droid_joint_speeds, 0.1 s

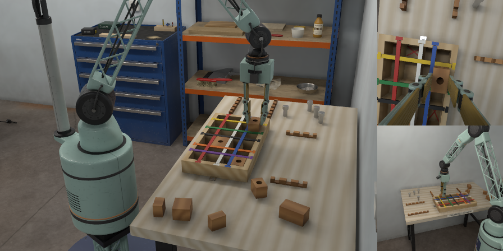R joints 41 24 118 0 38 -66, 505 -413 940, 0 0 -100, 43 -90 0, 44. Torso joints 21. Base. Camera -787 -1360 1682, 62 65 -44, 71 -71 -4

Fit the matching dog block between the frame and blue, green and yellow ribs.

[-0.01, 0.02, 0.01, 0.00, -0.03, 0.01, 0.80, 0.000, 0.000, 0.000, 0.00]
